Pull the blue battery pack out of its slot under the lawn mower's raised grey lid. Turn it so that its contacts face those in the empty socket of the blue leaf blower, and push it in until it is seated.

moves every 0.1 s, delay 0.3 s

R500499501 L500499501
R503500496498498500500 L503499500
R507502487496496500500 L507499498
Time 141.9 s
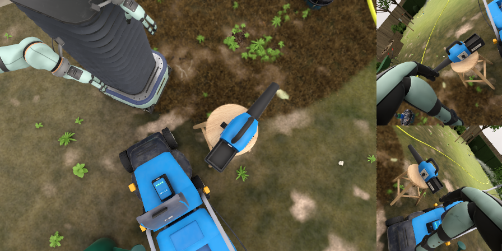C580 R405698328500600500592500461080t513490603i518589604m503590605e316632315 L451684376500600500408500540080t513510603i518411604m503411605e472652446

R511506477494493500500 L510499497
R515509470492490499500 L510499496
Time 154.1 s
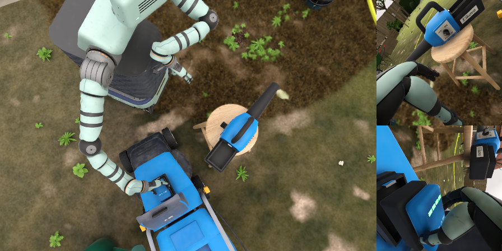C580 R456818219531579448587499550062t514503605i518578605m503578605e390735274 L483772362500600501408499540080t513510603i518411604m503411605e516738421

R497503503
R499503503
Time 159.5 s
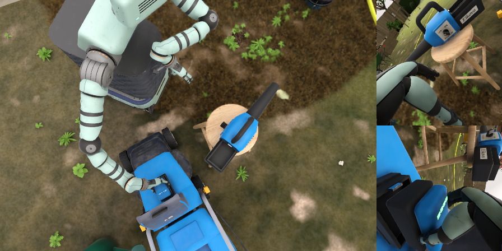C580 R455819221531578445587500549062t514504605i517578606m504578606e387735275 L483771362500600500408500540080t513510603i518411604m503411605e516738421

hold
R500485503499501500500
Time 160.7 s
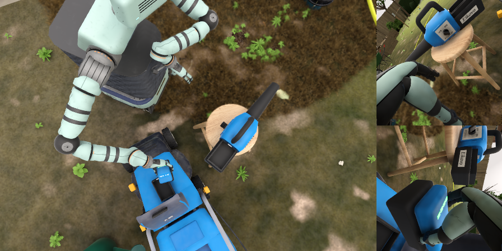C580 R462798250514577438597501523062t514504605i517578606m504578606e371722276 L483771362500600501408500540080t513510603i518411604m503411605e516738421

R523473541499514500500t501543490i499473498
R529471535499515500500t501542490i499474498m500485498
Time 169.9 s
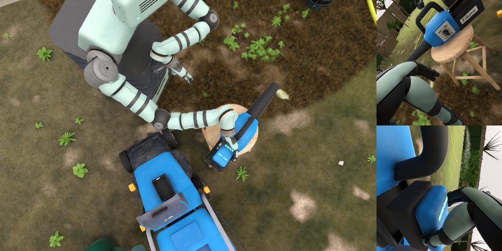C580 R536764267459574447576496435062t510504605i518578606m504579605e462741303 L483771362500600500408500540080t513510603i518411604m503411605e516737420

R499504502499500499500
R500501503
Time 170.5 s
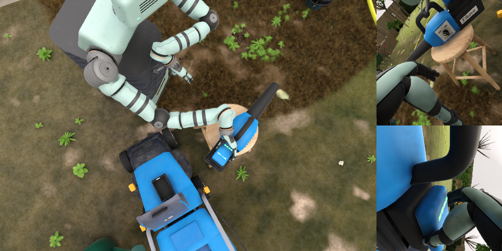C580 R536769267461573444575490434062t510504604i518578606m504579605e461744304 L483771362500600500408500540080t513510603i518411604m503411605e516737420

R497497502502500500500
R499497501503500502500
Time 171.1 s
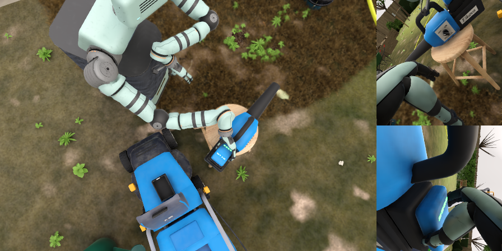C580 R535771267460576449575494434062t510504604i517578606m504579605e460743304 L483772362500600500408500540080t513510603i518411604m503411605e516737420

R499497501500500500500
hold
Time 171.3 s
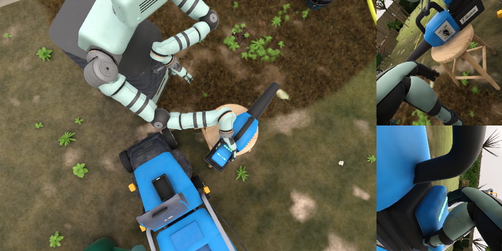C580 R535772267459576449575496434062t510504604i517578606m504579605e461743304 L483772362500600500408500540080t513510603i518411604m503411605e516737420

hold
hold
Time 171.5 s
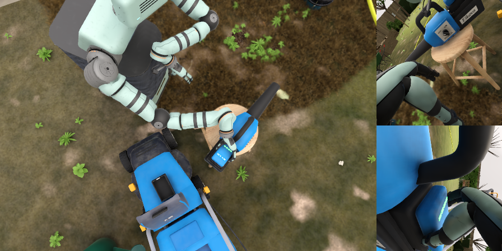C580 R536773267460576449575496434062t510504604i517578606m504579605e461743304 L483772362500600501408500540080t513510603i518411604m503411605e516737420

hold
R500501502
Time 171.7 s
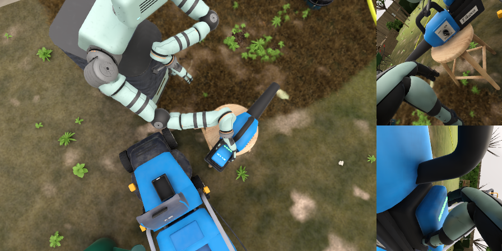C580 R535773267459576450575496434062t510504604i517578606m504579605e461743304 L483772362500600500408500540080t513510603i518411604m503411605e516737420

R499505502
R499506501
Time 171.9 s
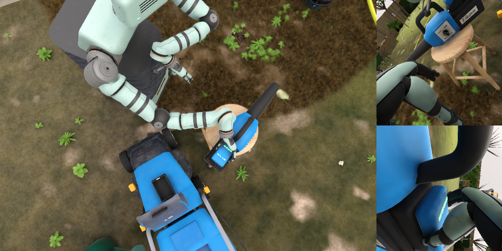C580 R535773267459576450575496434062t510504604i517578606m504579605e461743304 L483772362500600500408500540080t513510603i518411604m503411605e516737420

R499506501
R498507501
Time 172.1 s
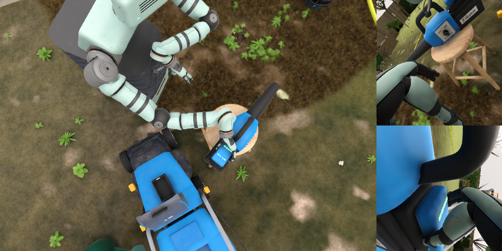C580 R536774267459576450575496434062t510504604i517578606m504579605e461743304 L483772362500600500408500540080t513510603i518411604m503411605e516737420

R498510500
R498511500
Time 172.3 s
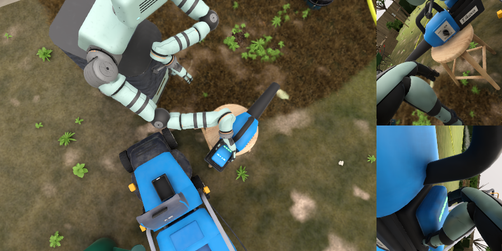C580 R536776267460576449575495434062t508504604i517578606m503579605e461743305 L483771362500600500408500540080t513510603i518411604m503411605e516737420

R498512500t508541491i501473498
hold
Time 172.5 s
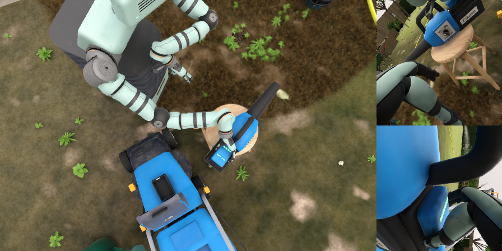C580 R536776267460576449575495434062t506504604i516578605m503579605e461743305 L483771363500600500408500540080t513510603i518411604m503411605e516738421

hold
R498505500t509539493i501475499m501487499
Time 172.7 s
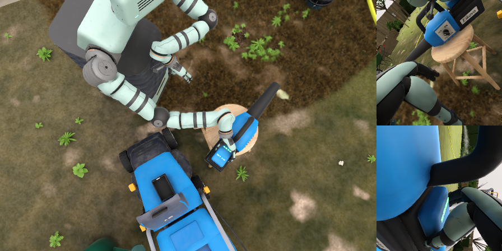C580 R536777267460576449574494433062t505504604i515578605m502579605e461743305 L483771363500600500408500540080t513510603i518411604m503411605e516738421

R498499501t509537494i501476499
R498495501t509535495i501477500m501488499
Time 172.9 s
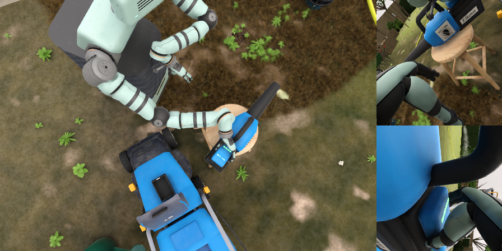C580 R536777267461576449574494433062t505504604i516578605m502579605e461743305 L483771363500600500408500540080t513510603i518411604m503411605e516738421

R499492502t508534495i501478499e502495498
R499491502t506534495m501489499
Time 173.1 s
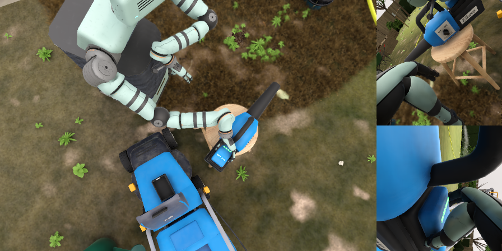C580 R536777267460576449574495433062t506504604i516578605m502579605e461743305 L483772363500600500408499540080t513510603i518411604m503411605e516739421

R499491501
Rt503535494
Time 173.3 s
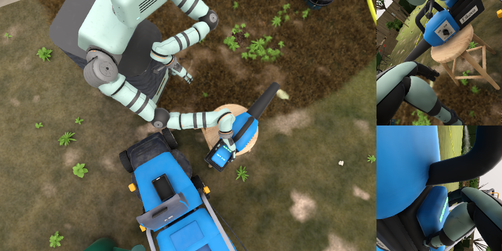C580 R536776267460576449575495434062t509503604i517578605m503579605e461744304 L484772362500600501408499540080t513510603i518411604m503411605e516738420

hold
hold
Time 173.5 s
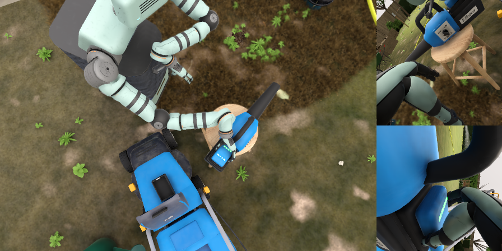C580 R536776267460576449575496434062t510503604i518577605m504579605e461743304 L484772362500600501408500540080t513510603i518411604m503411605e516738420

Rt501534495i498479500
hold
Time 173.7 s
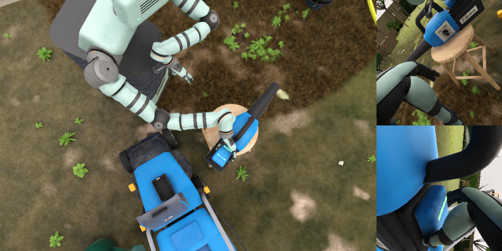C580 R536775267460576449575496434062t510503604i519577605m504579605e461743304 L484772362500600501408500540080t513510603i518411604m503411605e517737420

R499495502
R498498502t500526497i498484500m499492499
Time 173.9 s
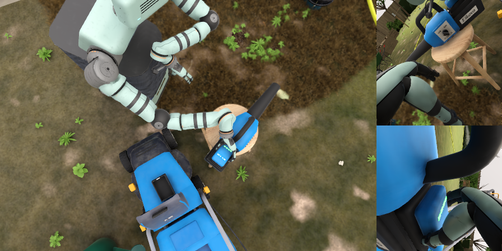C580 R536775267459576449575496434062t510503604i519577606m505579605e461743304 L484771362500600500408500540080t513510603i518411604m503411605e517737420

Rt500509500i499495500m500497500
Rt501500500i500501500m500501500
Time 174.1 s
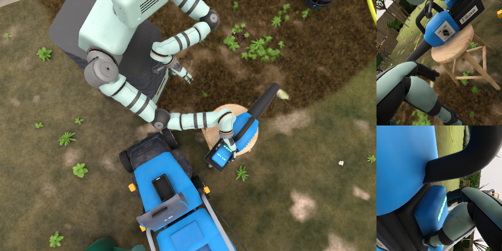C580 R536775267459576449575496434062t510503604i519578606m505579605e461743304 L484771362500600500408500540080t513510603i518411604m503411605e517737420

Rt500499500i500501500m500501500
Rt500499500i500502500m500502500
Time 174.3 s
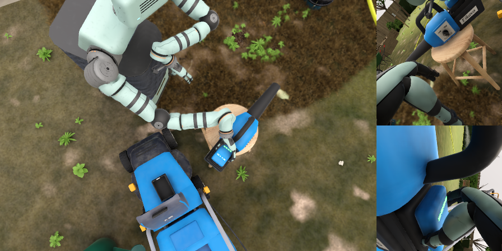C580 R535775267459576449575496434063t510503604i518578606m504579605e461743304 L483771362500600500408500540080t513510603i518411604m503411605e516737420

Rt499499500i500502500m500503500
Rt500494500i500506500m500506500
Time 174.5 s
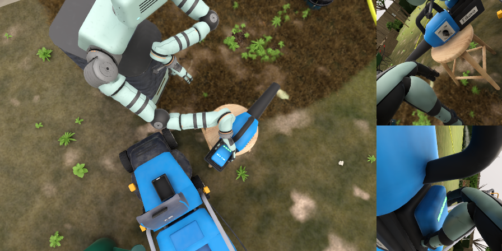C580 R535775267460576449575496434066t511500604i519579606m505580605e461743304 L483771362500600500408500540080t513510603i518411604m503411605e516737420

Rt501491499i500510498m499508500
Rt502493500i499509497m499505500
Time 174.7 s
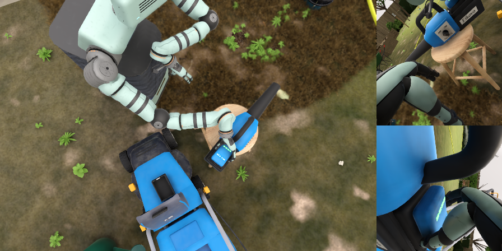C580 R535775267460576449575496434067t511500604i519580605m505581605e461743304 L483771362500600500408500540080t513510603i518411604m503411605e516737420

Ri499507497m499501500
R500497502i499502500
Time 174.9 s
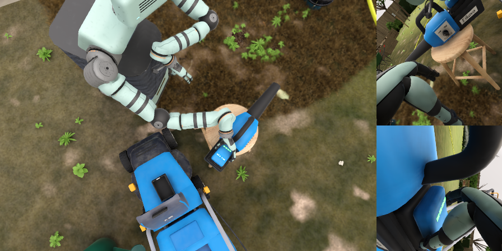C580 R536775267460576449575496434075t510497604i519584605m505584605e461743304 L483771362500600500408500540080t513510603i518411604m503411605e516738420

R503491505t501498499i500499501m500502500
R506484509
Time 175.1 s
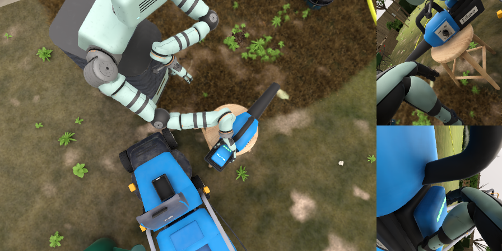C580 R536775267460576449575496434080t512492604i518590604m504588605e461743304 L483772362500600500408500540080t513510603i518411604m503411605e516738420

R509476514
R511469517t500499500
